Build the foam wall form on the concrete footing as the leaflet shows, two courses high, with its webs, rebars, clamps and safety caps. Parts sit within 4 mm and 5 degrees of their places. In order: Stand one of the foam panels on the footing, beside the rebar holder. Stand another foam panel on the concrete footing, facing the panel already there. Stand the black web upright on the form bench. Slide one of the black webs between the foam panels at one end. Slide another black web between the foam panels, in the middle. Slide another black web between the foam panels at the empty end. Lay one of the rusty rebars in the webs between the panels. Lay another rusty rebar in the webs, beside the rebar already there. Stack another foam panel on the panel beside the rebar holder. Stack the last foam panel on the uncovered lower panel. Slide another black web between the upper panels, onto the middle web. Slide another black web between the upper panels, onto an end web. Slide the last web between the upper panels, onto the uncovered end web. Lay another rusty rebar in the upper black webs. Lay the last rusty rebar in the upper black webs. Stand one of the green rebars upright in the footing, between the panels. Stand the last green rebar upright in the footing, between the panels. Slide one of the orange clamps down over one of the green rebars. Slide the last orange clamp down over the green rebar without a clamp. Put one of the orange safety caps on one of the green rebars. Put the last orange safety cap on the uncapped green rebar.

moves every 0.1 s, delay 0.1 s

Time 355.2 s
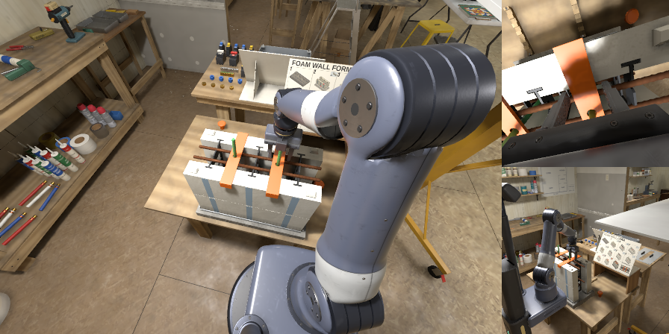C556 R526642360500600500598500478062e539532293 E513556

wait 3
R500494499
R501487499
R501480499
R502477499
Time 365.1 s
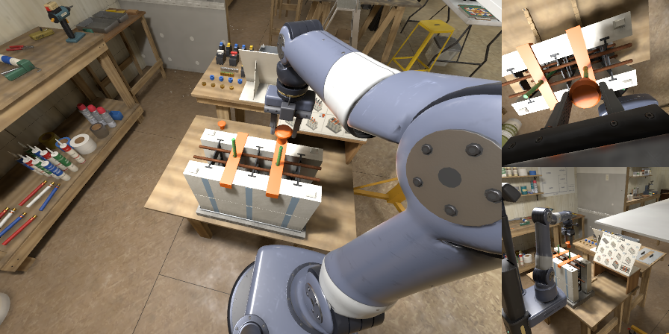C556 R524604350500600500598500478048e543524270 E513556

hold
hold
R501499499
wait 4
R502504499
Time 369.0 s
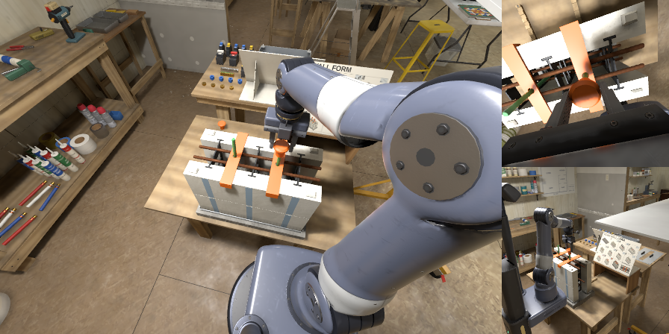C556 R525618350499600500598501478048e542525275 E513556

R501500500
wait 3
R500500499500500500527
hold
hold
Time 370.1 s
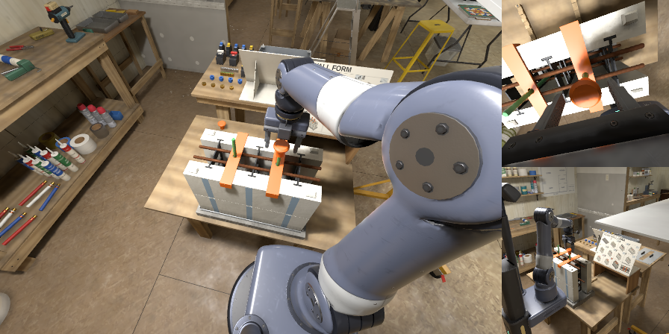C556 R524618350499600500598501478075e542525275 E513556

hold
R501495499
R501489499
R500480499
R497474499
R491475497
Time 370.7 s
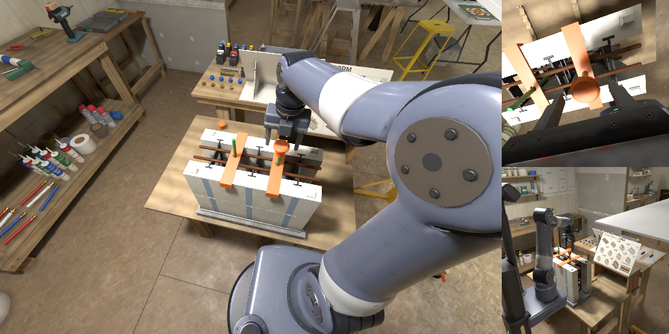C556 R524612350499600500598501478075e543525272 E513556

R484482496
R474492495
R464501493
R457510492
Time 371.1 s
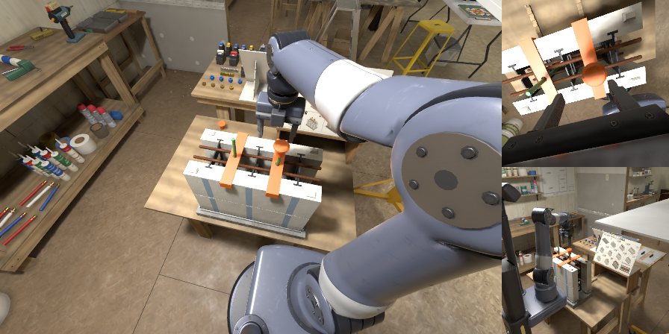C556 R515606349500600500598500478075e541525271 E513556

R454517491
R454522491
R455524491
R456524491
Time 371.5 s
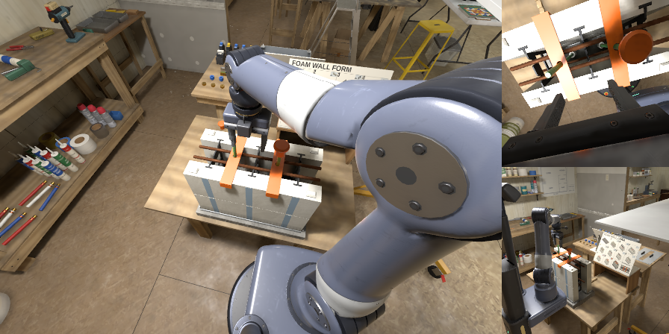C556 R495614345500600500598500478075e534526276 E513556

R457523491
R462520492
R470516494
R480511496
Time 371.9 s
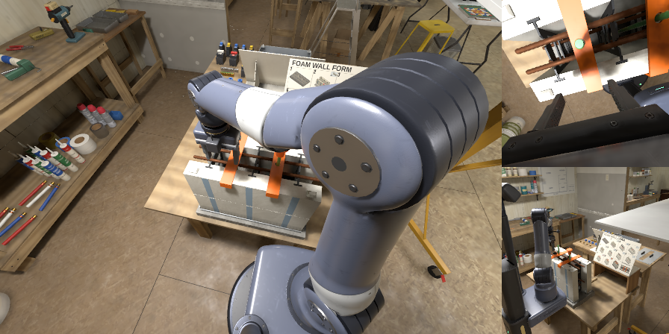C556 R477624341500600500598500478075e525530282 E513556

R488507497
hold
hold
hold
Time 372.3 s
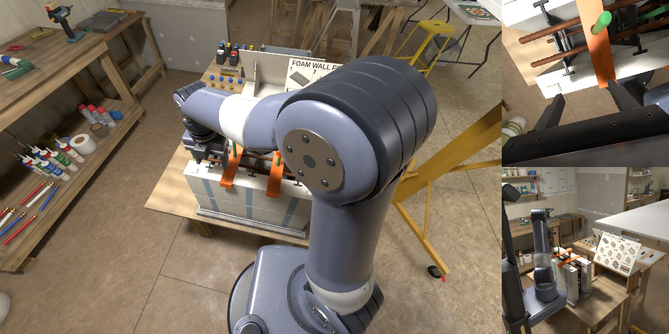C556 R472627340500600500598500478075e523531283 E513556

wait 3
R501500500
hold
hold
R501499500
hold
B500501499
B498504497
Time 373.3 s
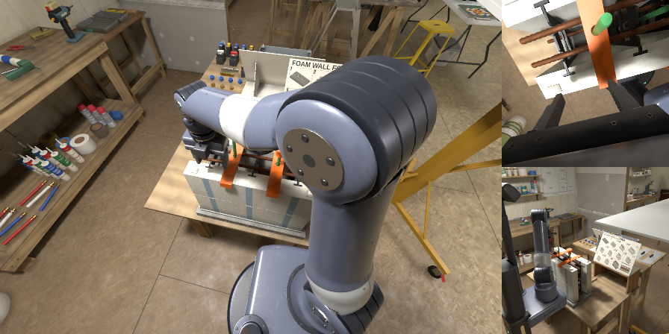C556 R472627340500600500598500478075e523531283 E513556

B496508495
B495513492
B493517489
B491521486
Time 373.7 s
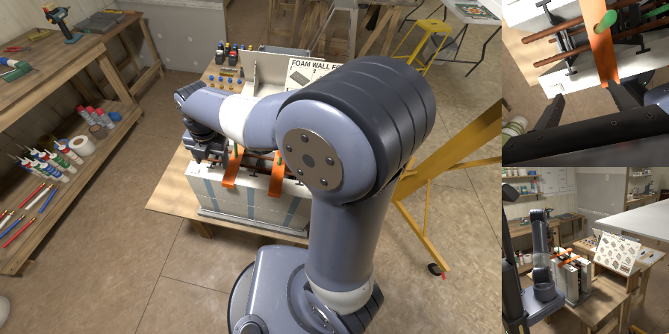C556 R472627340500600500598501478075e522531283 E513556

B490525483
B488529480
B486533478
B485537476
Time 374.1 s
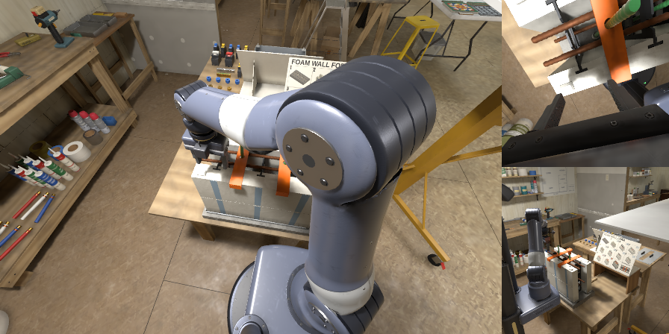C556 R472627340500600500598501478075e523531283 E513556

B484541473
B482545470
B481547469
B480551467
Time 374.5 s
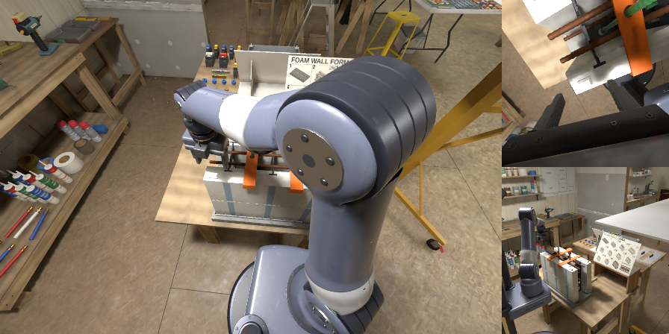C556 R472627340500600500598501478075e520531283 E513556

B480554465
B478557462
B477558461
R501499499 B476561459
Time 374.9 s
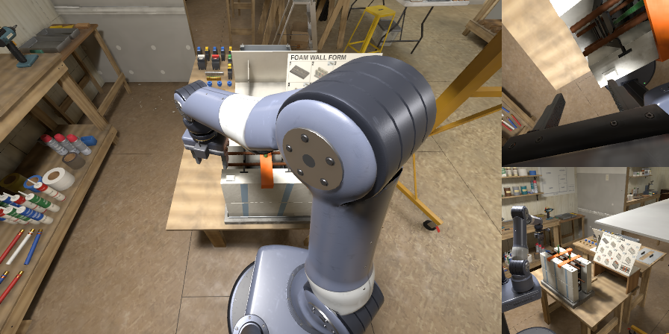C556 R472627340500600500598501478075e520531282 E513556

B476563459
B475565457
B475566456
B475568455
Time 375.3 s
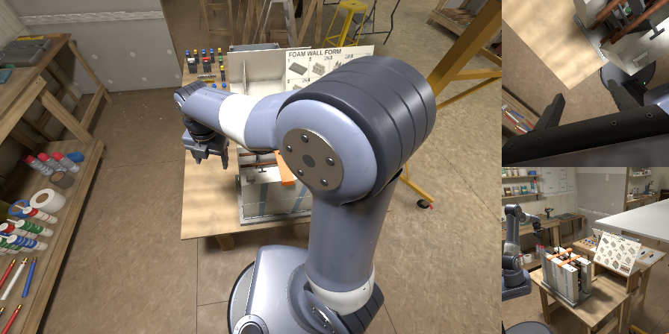C556 R472627340500600500598500478075e520531283 E513556

B474569455
B473569454
B474568455
B474570454
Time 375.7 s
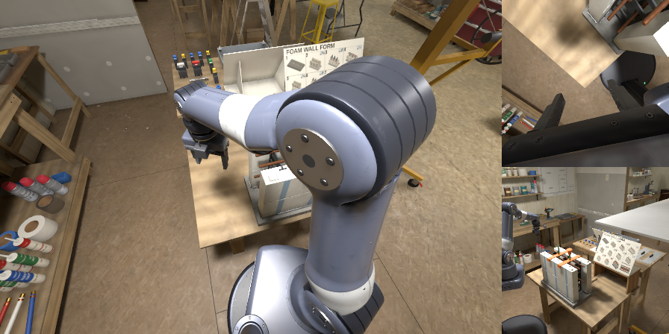C556 R472627340500600500598500478075e520531283 E513556

B474569455
B474568455
B474567456
B474567456
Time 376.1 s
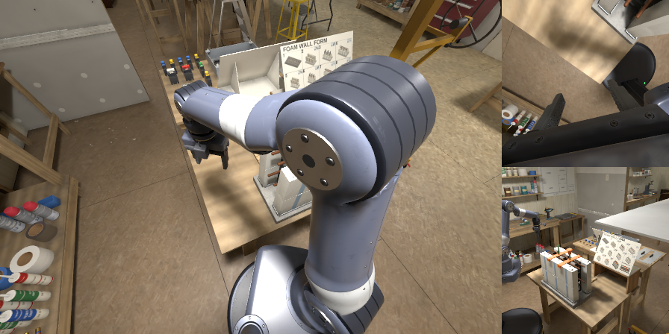C556 R472627340500600500598500478075e520531283 E513556

B475565457
B476563458
B477561459
B477559461
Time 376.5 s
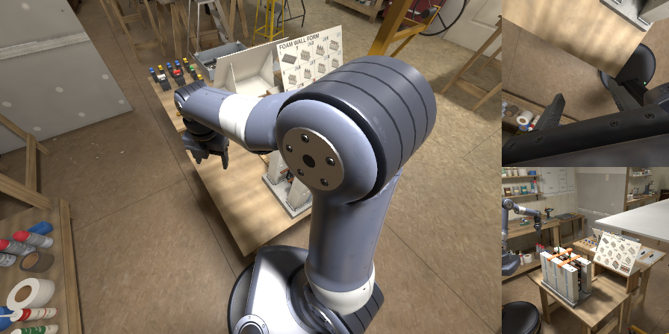C556 R472627340500600500598500478075e520531283 E513556

B477558462
B478555464
B480552466
B481549468
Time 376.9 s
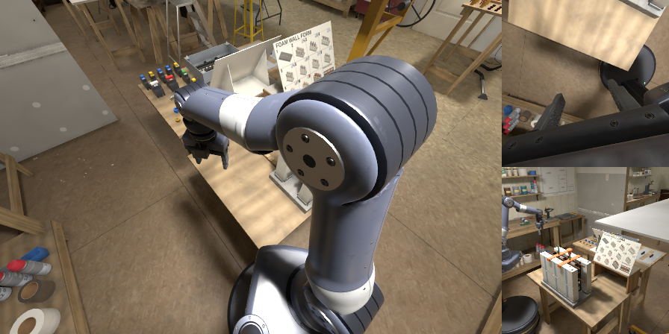C556 R472627340500600500598500478075e521531283 E513556

B482545470
B483542472
B485539474
B486535477
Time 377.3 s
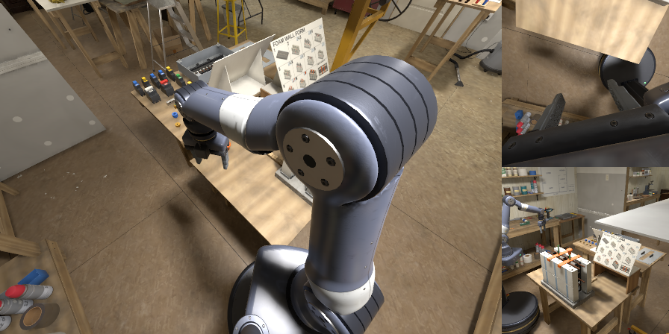C556 R472627340500600500598500478075e521531283 E513556

B487531480
B489527482
B491522485
B493518487
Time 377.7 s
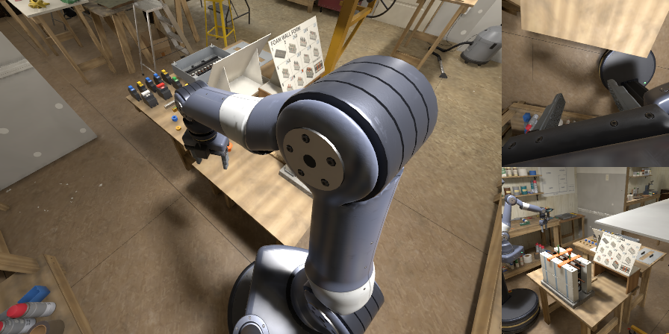C556 R472627340500600500598500478075e522530283 E513556

B494514490
B496510493
B497506496
hold
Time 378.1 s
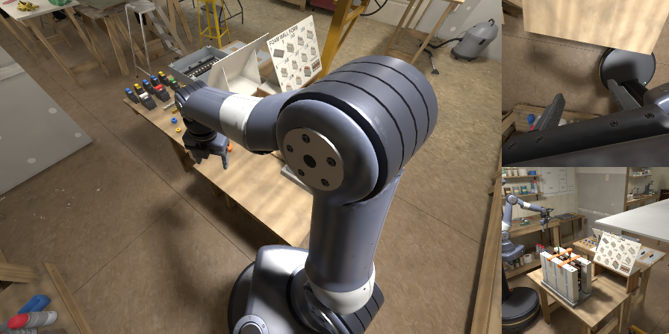C556 R472627340500600500598500478075e523531283 E513556

hold
hold
hold
hold
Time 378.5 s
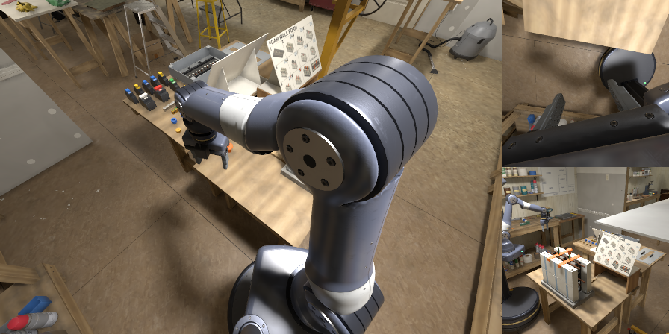C556 R472627340500600500598500478075e523531283 E513556

hold
B500502498
B501510489
B503522474
B504535460
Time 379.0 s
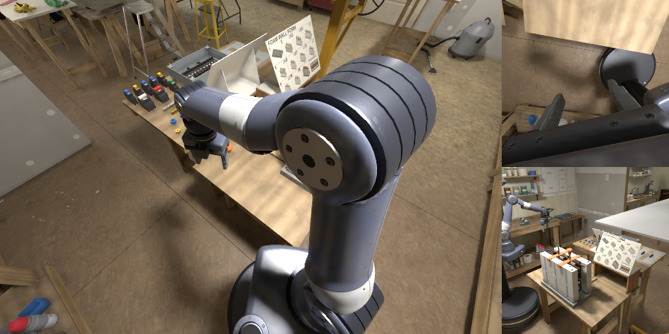C556 R471626340499600501598501478075e521531284 E513556

B506545448
B508553438
B509558432
B509560429
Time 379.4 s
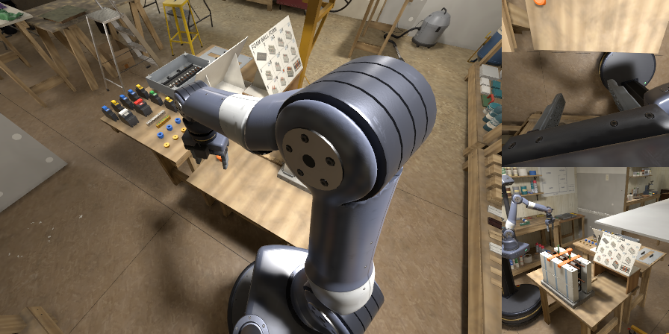C556 R472627340500600500598501478075e520531285 E513556

B509559431
B509555436
B508549442
B505539453
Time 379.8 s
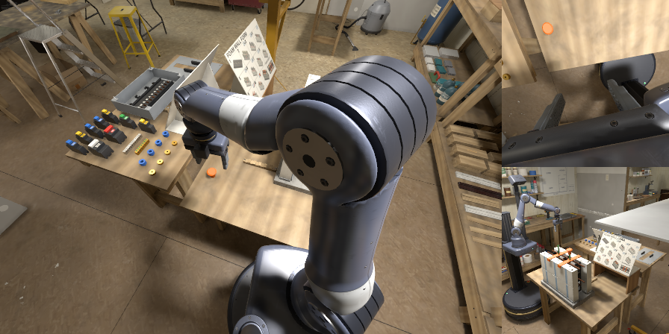C556 R472627340500600500598500478075e522531284 E513556

B503529466
B502516481
hold
hold
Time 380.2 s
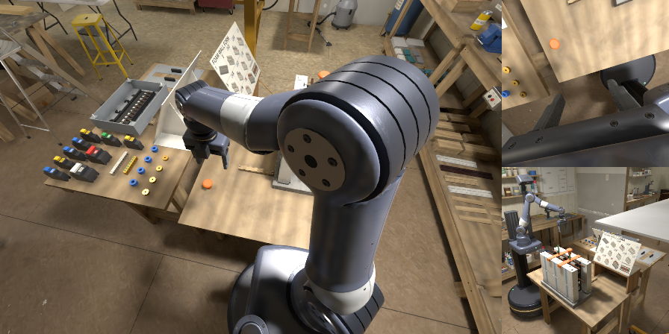C556 R472627340500600500598500478075e524530282 E513556

hold
hold
hold
hold
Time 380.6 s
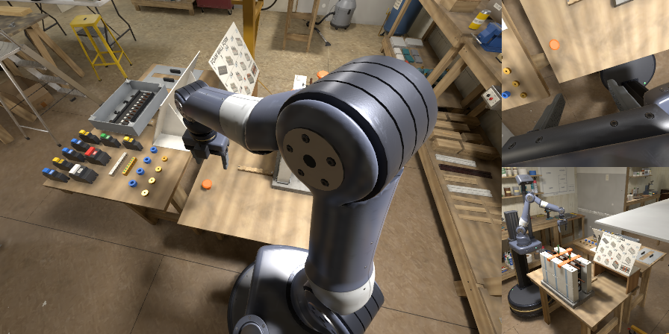C556 R472627340500600500598500478075e523531283 E513556

hold
E493497
E474485
E452473
E443467
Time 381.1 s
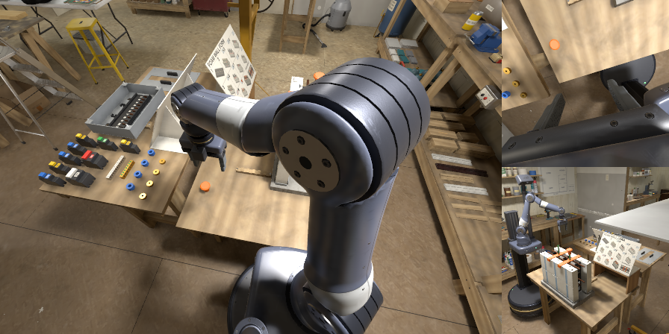C554 R466627338500600500599500484075e520531283 E510554

E455474
hold
hold
hold
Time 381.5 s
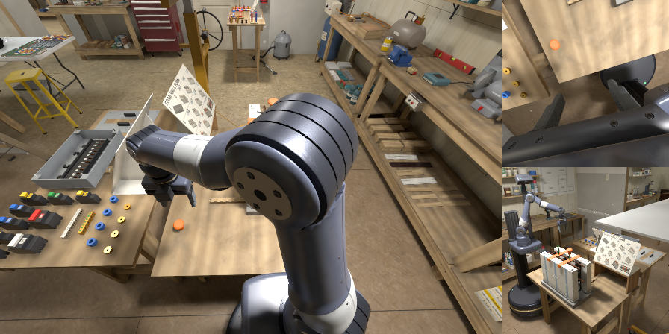C548 R448629328500600500600500502075e511533284 E499548

hold
hold
hold
R499504501
R497509503
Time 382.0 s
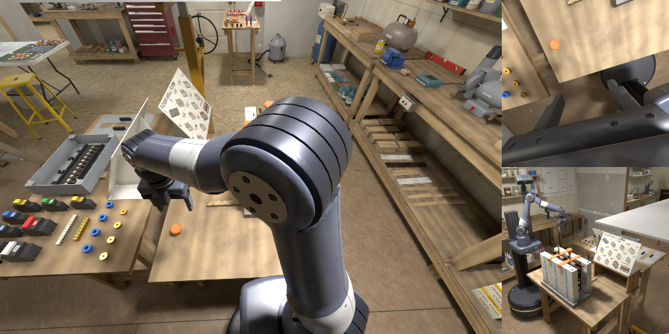C548 R447630328500600500600500503075e510533285 E499548

R493517506
R490526509
R486535512
R483540514
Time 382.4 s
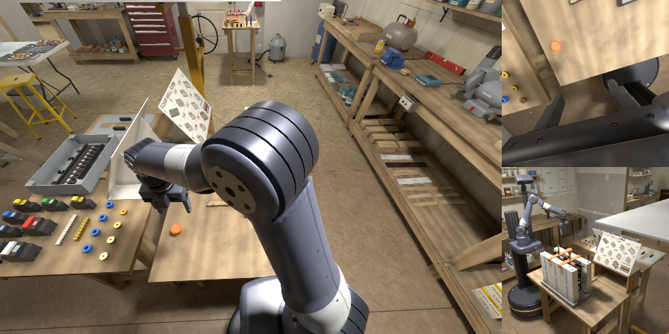C548 R442641332500600500600500503075e502538290 E499548

R482544515
R482545515500499500500
R482544515
R481545516
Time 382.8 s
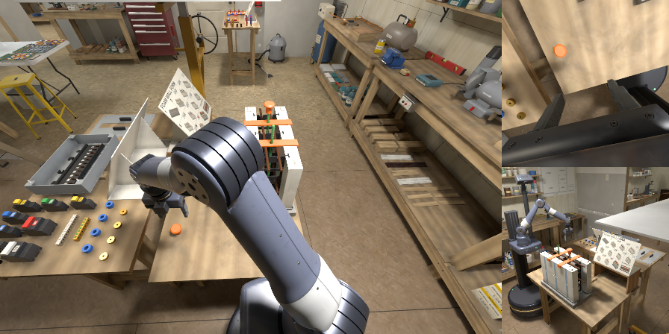C548 R433661338500600500600500504075e489551300 E499548

R481545516
R481544515
R481544515
R482544515501499501500
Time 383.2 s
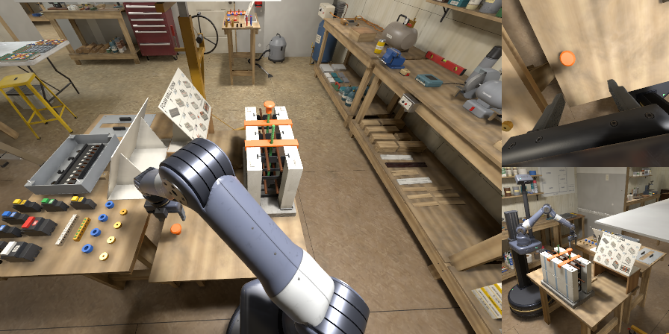C548 R424681345500600500600500504075e478568308 E499548

R482544515
R482541515
R484537513
R488530510
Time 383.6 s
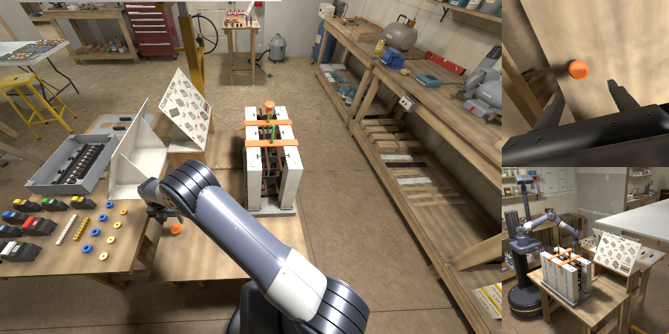C548 R416700351500600500600500505075e470587314 E499548

R492519507
R495510504
R498504502
R500501500500500500500
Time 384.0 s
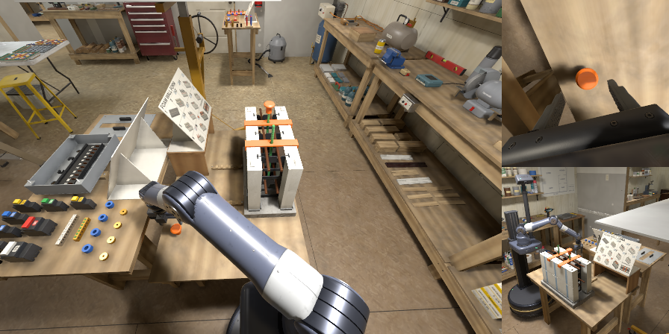C548 R414706353500600500600500505075e468595315 E499548

hold
hold
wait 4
R501498499
hold
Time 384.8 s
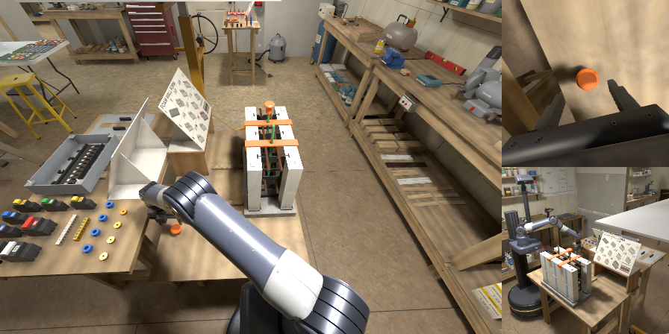C548 R414706353500600500600500505075e468595315 E499548

hold
hold
R501501500
R501504500
R502507499
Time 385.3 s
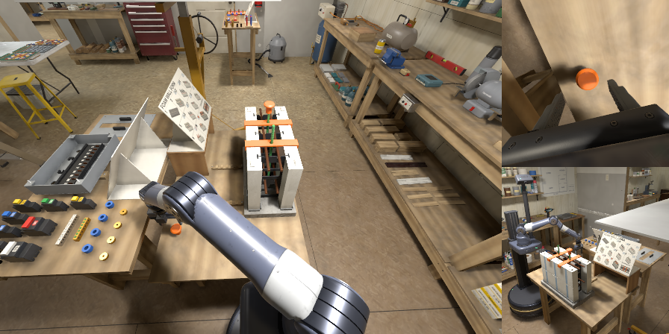C548 R414707354500600500600500505075e468595315 E499548

R502510499
R503515499
R503518499500499500500
R502519499
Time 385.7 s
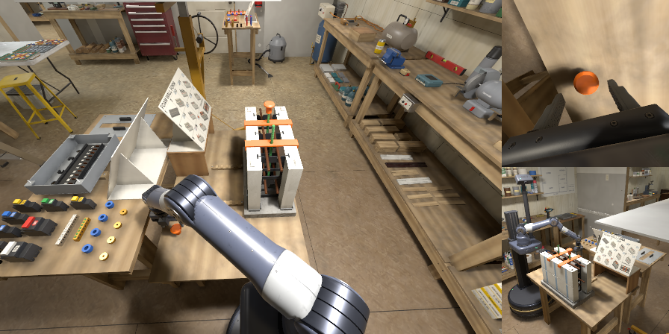C548 R414714353500600500600500505075e468600316 E499548

R501519500
R501516500
R501512499
R501507499
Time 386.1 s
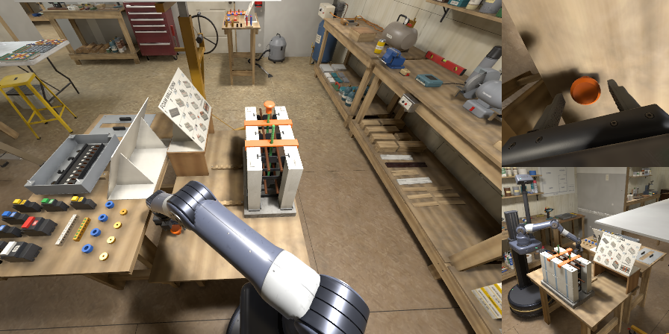C548 R415720353500600500600500506075e467605316 E499548

R501503499500500500460
R501501500500500500460
R500501500500500500460
R500500500500500501460
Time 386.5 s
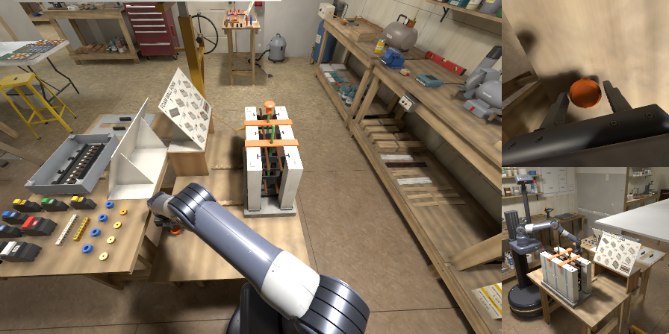C548 R415722353500600500600500506052e467607317 E499548

R501499499500500501460
R501499499500500500490
R501499499500500500490
R501499499500500500490
